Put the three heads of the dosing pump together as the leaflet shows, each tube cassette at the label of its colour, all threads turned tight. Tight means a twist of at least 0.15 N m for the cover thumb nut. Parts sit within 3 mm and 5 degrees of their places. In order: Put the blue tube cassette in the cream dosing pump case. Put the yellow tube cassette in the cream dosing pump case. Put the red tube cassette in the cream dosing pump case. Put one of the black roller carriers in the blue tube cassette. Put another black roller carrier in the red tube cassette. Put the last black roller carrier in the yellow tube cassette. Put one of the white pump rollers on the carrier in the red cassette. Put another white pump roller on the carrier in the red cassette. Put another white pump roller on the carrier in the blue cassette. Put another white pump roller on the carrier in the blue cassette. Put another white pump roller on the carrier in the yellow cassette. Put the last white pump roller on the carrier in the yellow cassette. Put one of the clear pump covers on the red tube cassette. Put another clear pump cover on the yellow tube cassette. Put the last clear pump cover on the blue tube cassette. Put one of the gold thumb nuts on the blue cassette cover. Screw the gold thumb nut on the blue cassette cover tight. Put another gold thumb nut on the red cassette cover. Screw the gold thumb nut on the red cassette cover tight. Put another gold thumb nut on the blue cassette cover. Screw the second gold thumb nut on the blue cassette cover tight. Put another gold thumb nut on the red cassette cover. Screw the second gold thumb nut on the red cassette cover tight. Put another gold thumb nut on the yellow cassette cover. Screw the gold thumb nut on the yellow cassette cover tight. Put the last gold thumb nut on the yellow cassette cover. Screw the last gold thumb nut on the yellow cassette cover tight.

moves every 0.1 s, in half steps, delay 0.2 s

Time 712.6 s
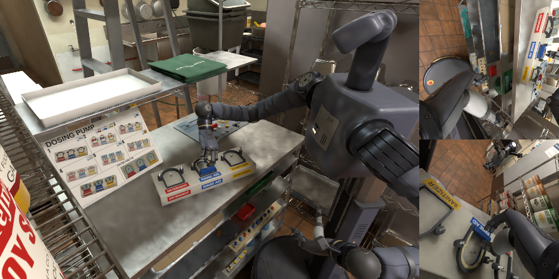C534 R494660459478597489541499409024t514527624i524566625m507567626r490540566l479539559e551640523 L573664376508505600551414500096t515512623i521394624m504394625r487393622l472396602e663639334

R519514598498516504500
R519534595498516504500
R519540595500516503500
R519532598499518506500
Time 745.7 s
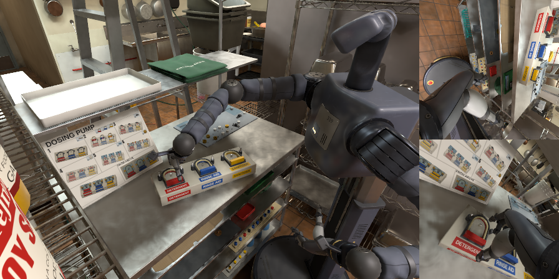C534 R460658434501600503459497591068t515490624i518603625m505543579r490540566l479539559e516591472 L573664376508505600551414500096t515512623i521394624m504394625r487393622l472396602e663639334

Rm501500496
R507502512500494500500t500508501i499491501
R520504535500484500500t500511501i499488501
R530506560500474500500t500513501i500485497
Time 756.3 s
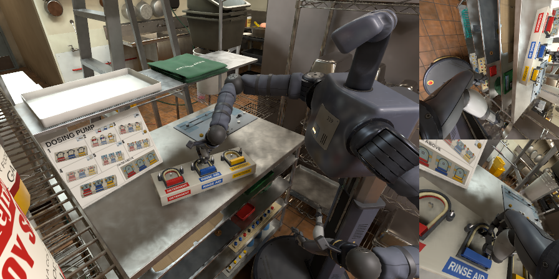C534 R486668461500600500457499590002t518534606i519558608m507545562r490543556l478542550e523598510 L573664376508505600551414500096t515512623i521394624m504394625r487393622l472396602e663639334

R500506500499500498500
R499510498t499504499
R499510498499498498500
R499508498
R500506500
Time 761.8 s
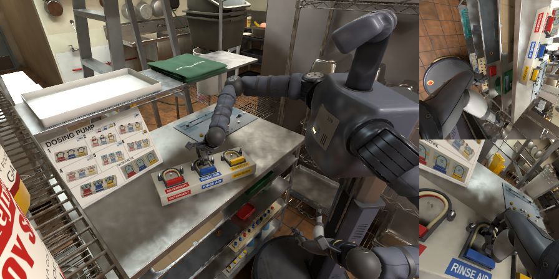C534 R486670461500600499455501589002t519534607i519557608m507545562r490543556l478542550e523600511 L573664376508505600551414500096t515512623i521394624m504394625r487393622l472396602e663639334

R500502503500504500500
R497502502500514500500
R497502500500518500500e494502487
R499502498500514500500t499505498
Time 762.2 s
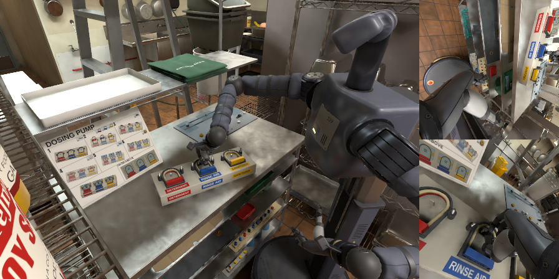C534 R486670461500600499460501591002t519534607i519557607m507545562r490543556l478542550e523600511 L573664376508505600551414500096t515512623i521394624m504394625r487393622l472396602e663639334

R500500497500508500500
R503500498500500500500
R504502499500492500500
R503504500500490500500
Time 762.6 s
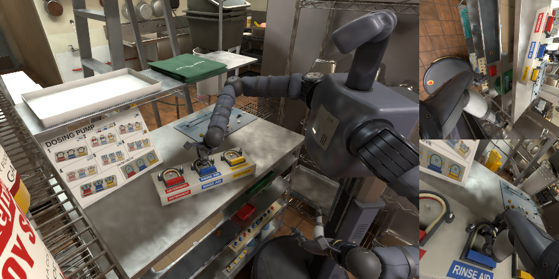C534 R486670461499600499464501593002t518534607i518558608m507545562r490543556l478542550e523600509 L573664376508505600551414500096t515512623i521394624m504394625r487393622l472396602e663639334

R498506501500494500500
R498506501
hold
hold
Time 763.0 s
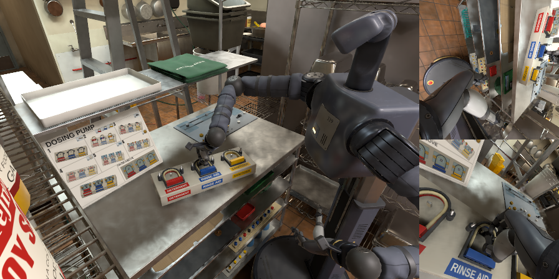C534 R486671461500600499460501591002t518534607i518558608m507545562r490543556l478542550e523600510 L573664376508505600551414500096t515512623i521394624m504394625r487393622l472396602e663639334

R500504500
R500510500
R500512500
R500510500
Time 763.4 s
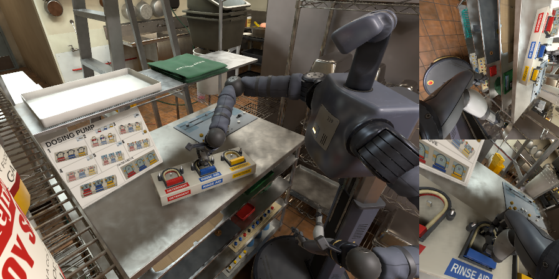C534 R486672461499600499460501591002t518534606i518558608m507545562r490543556l478542550e523601510 L573664376508505600551414500096t515512623i521394624m504394625r487393622l472396602e663639334

R500508500
R500508500
hold
hold
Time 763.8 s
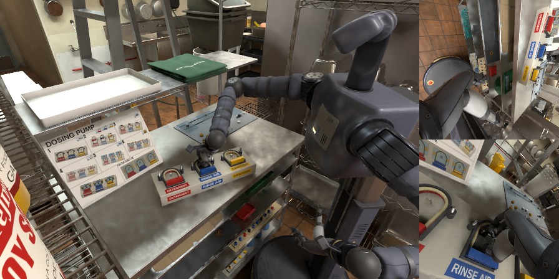C534 R486674461499600499460501591002t517534606i519558608m507545562r490543556l478542550e523602510 L573664376508505600551414500096t515512623i521394624m504394625r487393622l472396602e663639334

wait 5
Rt501502499i501497499
Rt500499500i500499500
Rt500498500i500502500
Rt500498500i500503500
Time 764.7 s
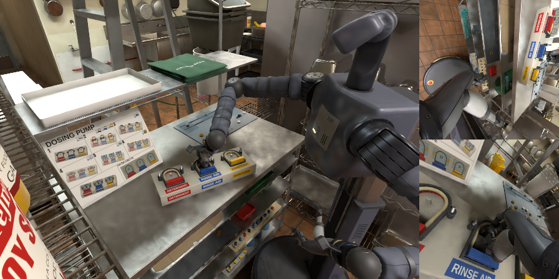C534 R486674461499600499460501591003t518534607i519558608m507545562r490543556l478542550e523602510 L573664376508505600551414500096t515512623i521394624m504394625r487393622l472396602e663639334

Rt500498500
hold
R499494498i499501500
R499476498i499501500
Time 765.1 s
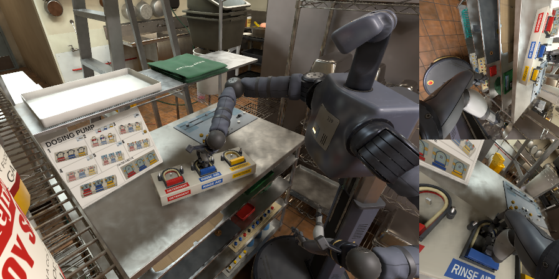C534 R486674461499600499460501591005t517532606i519560607m507545562r490543556l478542550e523602510 L573664376508505600551414500096t515512623i521394624m504394625r487393622l472396602e663639334

R501472514500498500500i499501500m500500501
R507486541500496500500t500501500i500501500m500499505r500499502l500499501e516482539
R511502568500494500500m500499506r500498506l501498505e528486557
R511506588500494500500m500500506r500498504l501497505e540488573
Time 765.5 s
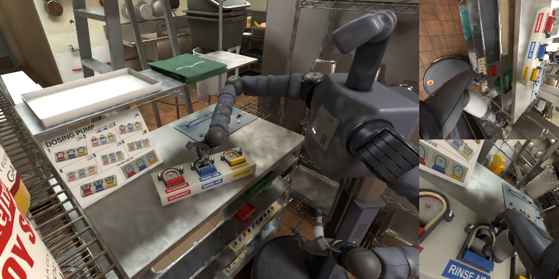C534 R487670466499600499458501591006t517532606i518561608m507544565r490543557l478541551e525599514 L573664376508505600551414500096t515512623i521394624m504394625r487393622l472396602e663639334

R513506600500494500500m500500506r500498506l501499506e551488580
R514506601500492500500m500500505r500499505e559490581
R516506600500492500500m500499504r500499505l500500503e566486580
R516506600500492500500m500500502r500500502l500500502
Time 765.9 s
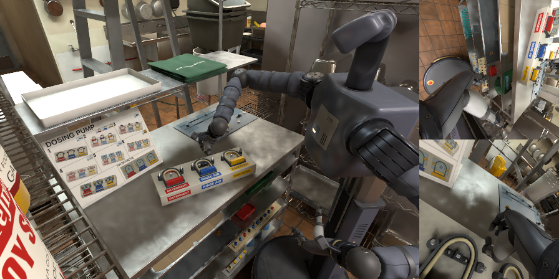C534 R489671485499600499453501588005t517532606i518562608m507544572r490540563l479539557e536596531 L573664376508505600551414500096t515512623i521394624m504394625r487393622l472396602e663639334

R514506601500494500500r500500501
R514506601502494499500
R514506601502492499500
R514506601500492500500e579492547
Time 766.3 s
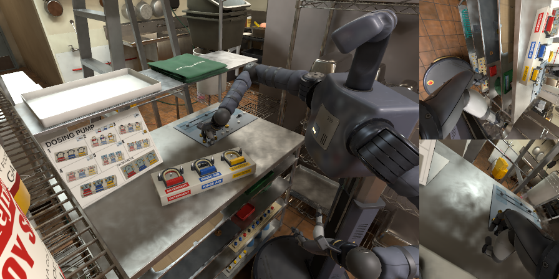C534 R492672507500600499449501586005t517532606i518562608m507544574r490540566l478539559e552595546 L573664376508505600551414500096t515512623i521394624m504394625r487393622l472396602e663639334

R514506601500492500500e575488540
R513506600501492502500
R514506601501494502500
R514506601500494500500
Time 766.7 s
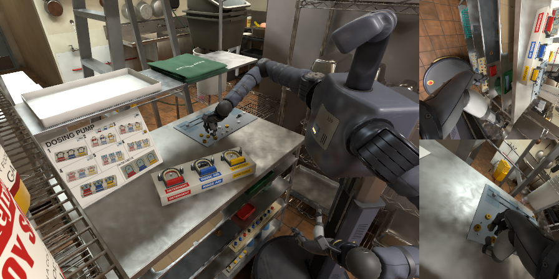C534 R495674530500600499443501582005t517532606i518562608m507544574r490540566l479539559e568593555 L573664376508505600551414500096t515512623i521394624m504394625r487393622l472396602e663639334

R514506601500492500500
R514506601501492502500
R514506601501494502500
R514506598500494500500
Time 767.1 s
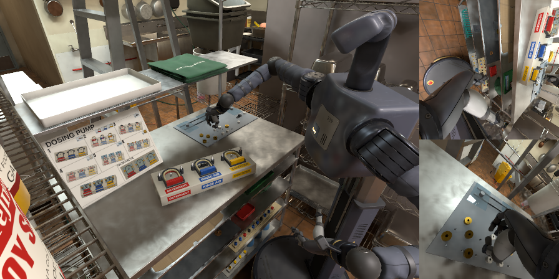C534 R499676555500600499438501579005t517532606i518562608m507544574r490540566l479539559e583593559 L573664376508505600551414500096t515512623i521394624m504394625r487393622l472396602e663639334

R514506598500492500500
R514506601501492502500
R514506601501494502500
R513506600501494502500
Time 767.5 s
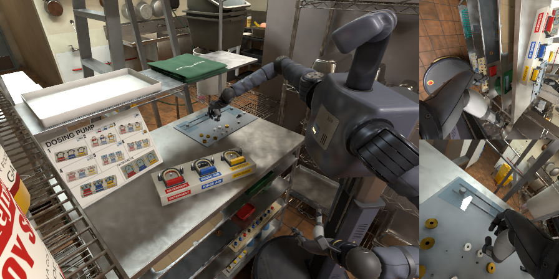C534 R502677574500600499434501575005t517532606i518562608m507544574r490540566l479539559e590592560 L573664376508505600551414500096t515512623i521394624m504394625r487393622l472396602e663639334

R513506600501492502500
R513506600500492500500
R514506601502492499500
R513506600502492499500
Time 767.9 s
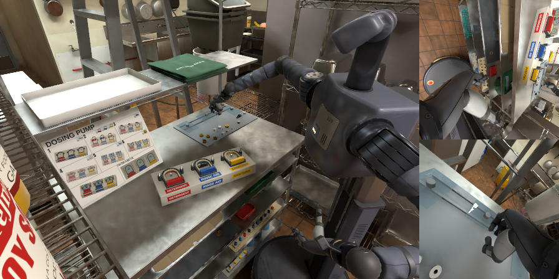C534 R505679599500600499430501571005t517532606i518562608m507544574r490540566l479539559e590592560 L573664376508505600551414500096t515512623i521394624m504394625r487393622l472396602e663639334

R513506587501494502500
R509504569501496502500
R508502545
R502500519
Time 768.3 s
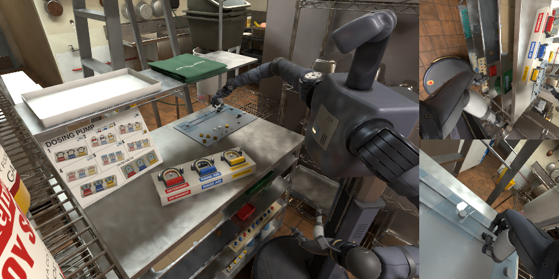C534 R507680615500600499427501568005t517532606i518562608m507544574r490540566l479539559e584595559 L573664377508505600551414500096t515512623i521394624m504394625r487393622l472396602e663639334

hold
hold
R499500498500498500500
hold
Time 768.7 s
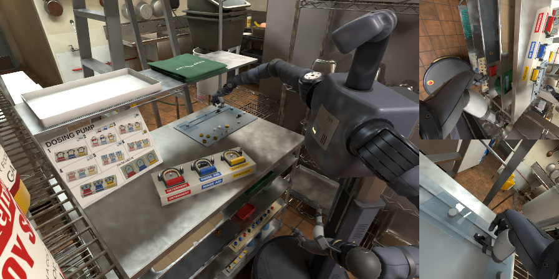C534 R508680618500600500427500568005t517532606i518562608m507544574r490540566l479539559e582595559 L573664376508505600551414500096t515512623i521394624m504394625r487393622l472396602e663639334

hold
hold
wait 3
Re508508501 Le500500500
hold
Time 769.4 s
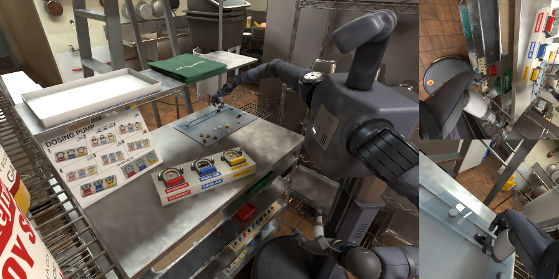C534 R507680618500600500426500567005t517532606i518562608m507544574r490540566l479539559e582595559 L573664376508505600551414500096t515512623i521394624m504394625r487393622l472396602e663639334

hold
Re506508501 Le501500502
hold
hold
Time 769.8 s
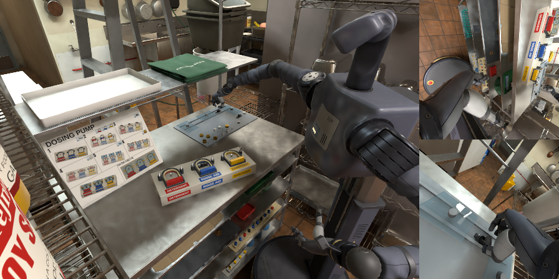C534 R507679618500600500426500567005t517532606i518562608m507544574r490540566l479539559e583597559 L573664376508505600551414500096t515512623i521394624m504394625r487393622l472396602e663639334

Re507508499 Le499500498
hold
Re509510498
hold
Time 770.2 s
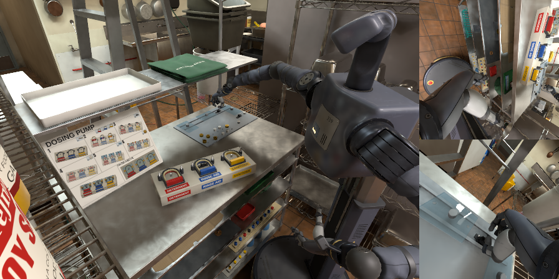C534 R508680618500600500426501567005t517532606i518562608m507544574r490540566l479539559e584599559 L573664376508505600551414500096t515512623i521394624m504394625r487393622l472396602e663639334

Re509514498
R500498500
Re507512499
hold
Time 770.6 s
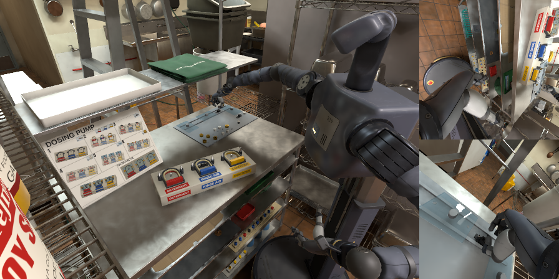C534 R508680618501600500426501567005t517532606i518562608m507544574r490540566l479539559e586601559 L573664376508505600551414500096t515512623i521394624m504394625r487393622l472396602e663639334

Re504518499
Re506522498
Re512524496
Re508526497
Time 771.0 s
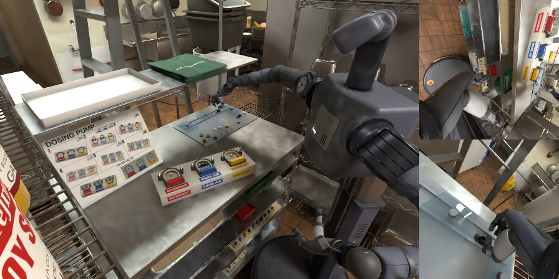C534 R508680618500600500426501567005t517532606i518562608m507544574r490540566l479539559e587605558 L573664376508505600551414500096t515512623i521394624m504394625r487393622l472396602e663639334

Re506528495
Re507530492
Re505536491
Re503542488
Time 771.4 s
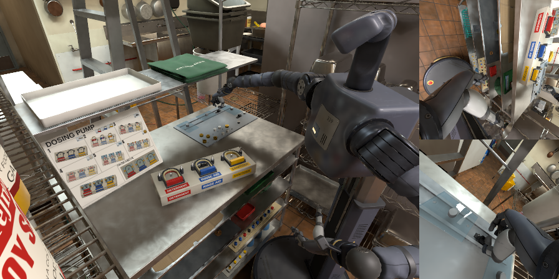C534 R508680618500600500426500567005t517532606i518562608m507544574r490540566l479539559e589611557 L573664376508505600551414500096t515512623i521394624m504394625r487393622l472396602e663639334

Re500542487
Re498540484
Re494532487
hold
